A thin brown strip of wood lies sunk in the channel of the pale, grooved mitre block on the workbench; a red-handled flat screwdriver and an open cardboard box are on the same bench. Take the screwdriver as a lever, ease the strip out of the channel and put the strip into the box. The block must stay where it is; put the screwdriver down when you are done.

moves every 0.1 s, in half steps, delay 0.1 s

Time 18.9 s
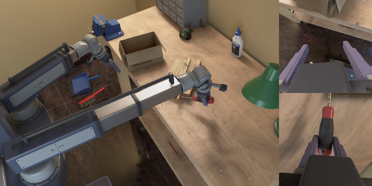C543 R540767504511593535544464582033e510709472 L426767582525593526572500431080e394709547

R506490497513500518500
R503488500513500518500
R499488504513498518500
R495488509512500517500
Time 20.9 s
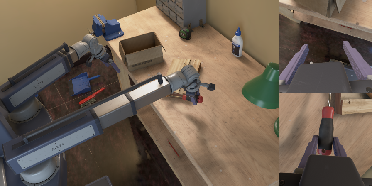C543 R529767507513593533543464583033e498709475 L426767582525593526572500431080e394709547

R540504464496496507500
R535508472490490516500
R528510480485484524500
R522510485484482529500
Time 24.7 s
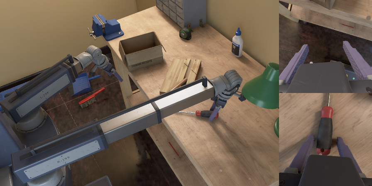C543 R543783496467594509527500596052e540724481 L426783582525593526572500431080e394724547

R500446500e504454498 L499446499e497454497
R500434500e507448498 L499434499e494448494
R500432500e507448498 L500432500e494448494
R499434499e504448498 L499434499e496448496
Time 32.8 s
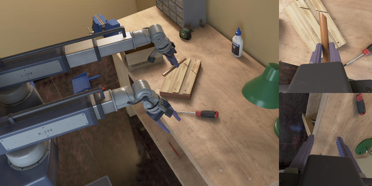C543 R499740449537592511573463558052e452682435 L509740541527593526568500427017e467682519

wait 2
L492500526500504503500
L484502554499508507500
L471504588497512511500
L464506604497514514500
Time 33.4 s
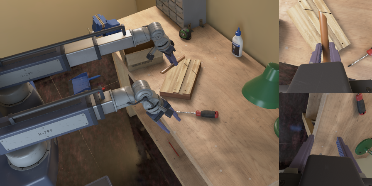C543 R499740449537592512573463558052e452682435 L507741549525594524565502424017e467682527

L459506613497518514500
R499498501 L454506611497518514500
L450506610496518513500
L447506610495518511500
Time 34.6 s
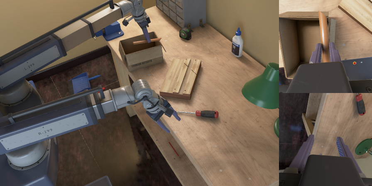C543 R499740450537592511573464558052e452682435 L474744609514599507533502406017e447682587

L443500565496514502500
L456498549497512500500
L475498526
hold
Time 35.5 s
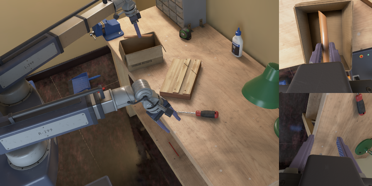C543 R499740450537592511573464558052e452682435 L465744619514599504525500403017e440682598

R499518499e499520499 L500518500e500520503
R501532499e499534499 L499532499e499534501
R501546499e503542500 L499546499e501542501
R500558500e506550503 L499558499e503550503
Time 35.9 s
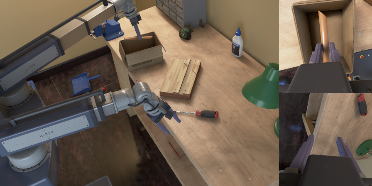C543 R499745450537592511573464558052e452687435 L465749619514599504525500403017e440687598

R499562499e506552503 L500562500e504552504
R499562499e504552501 L500564500e503552503
R499562499e503552500 L500564500e503552503
R500558500e501550501 L499562499e501550501
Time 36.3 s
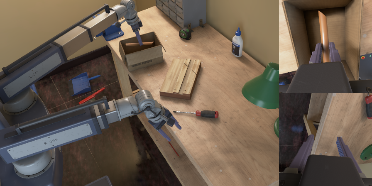C543 R499756449535593511574465558052e453697435 L465759619513599504525500403017e440697598

R500560500e501552501 L499562499e501552501
R500560500e500552500 L500564497e501552501
R499560499e500552500 L500562500e501552501
R499560499e500552500 L500562500e501552501
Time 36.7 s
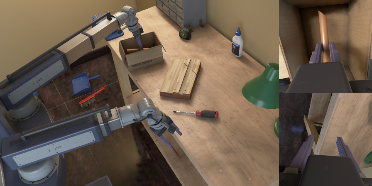C543 R499764450535593511574465558052e453705435 L465768619513599504525500403017e440705598

R499560499e500552500 L500562500e500552503
R500558500e500552500 L499560499e500552500
R500550500e496552499 L499552499e497552500
R500536500e491542497 L499540499e497542500
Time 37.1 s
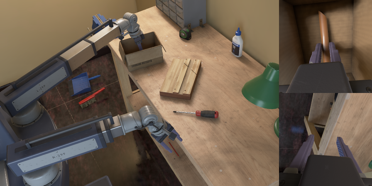C543 R499774450536593511574465558052e453715435 L465778619513599504525500403017e440715598

R499518499e494522497 Le499522501
hold
hold
hold
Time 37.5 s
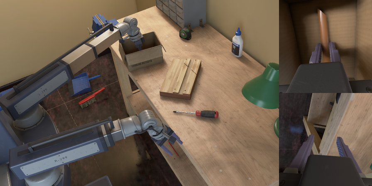C543 R499778450537592511573464558052e452720435 L465782619514599504525500403017e439720598

hold
L500498500500500500529
hold
hold
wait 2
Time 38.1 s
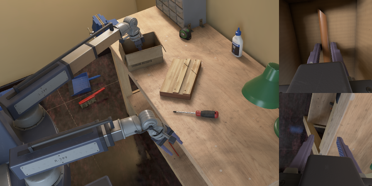C543 R499778450537592511573464558052e452720435 L465782619514599504525500403032e440720598

hold
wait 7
L500498497
hold
hold
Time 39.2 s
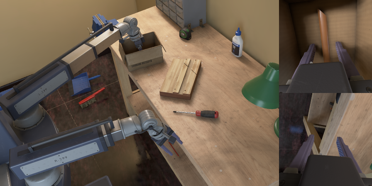C543 R499778450537592511573464558052e452720435 L465782619514599504525500403046e440720598

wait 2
R500492500 L500492500
R500482500e500484500 L500482500e500484503
R500466500e500470500 L500466500e500470503
R499452499e497458500 L499452499e499458501
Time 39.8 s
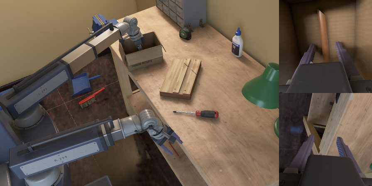C543 R499777450537592511573464558052e452719435 L465781619514599504525500403046e440719598

R499440499e494450497 L499440499e497450500
R500434497e491448497 L499434499e494448500
R501434499e491448497 L500434500e496448502
R500434500e494448497 L500432500e497448500
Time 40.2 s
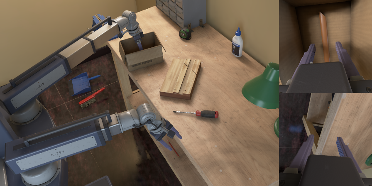C543 R499768449538592512573463558052e452710435 L465772619514599504525500403046e439710598

R500438500e497450500 L500434500e499450501
R499436499e497448500 L499434499e499448501
R499438499e499448499 L499436499e500448500
R499438499e497448500 L499434499e500448500
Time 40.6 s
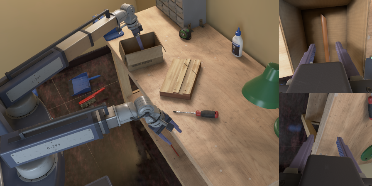C543 R499756449539591512572462558052e451698435 L465761619515599504525500403046e439698598

R500436500e497448500 L500432500e499448501
R500436500e497448500 L500434500e499448501
R500436500e497448500 L500434500e500448503
R499440499e500448500 L500438500e501448501
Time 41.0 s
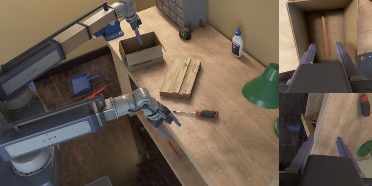C543 R499747450539591512572462558052e451690435 L465752619515599504525500403046e439690598

R499448499e506448503 L499446499e504448501
R499462499e507462501 L500460497e504462501
R501480499
hold
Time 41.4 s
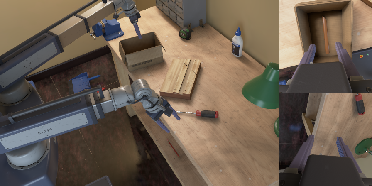C543 R499738449537592511573463558052e452680435 L465742619514599504525500403046e440680598

L500500500
hold
hold
hold
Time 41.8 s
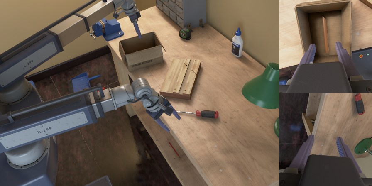C543 R499738449537592511573463558052e452680435 L465742619514599504525500403046e440680598

hold
hold
hold
hold
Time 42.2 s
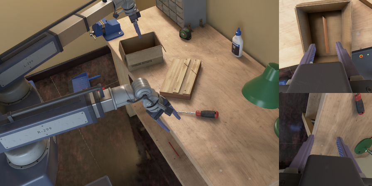C543 R499738449537592511573463558052e452680435 L465742619514599504525500403046e440680598

hold
hold
hold
hold
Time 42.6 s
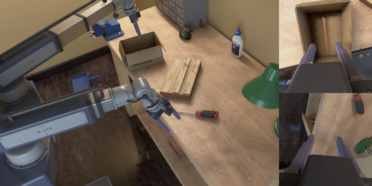C543 R499738449537592511573463558052e452680435 L465742619514599504525500403046e440680598

done
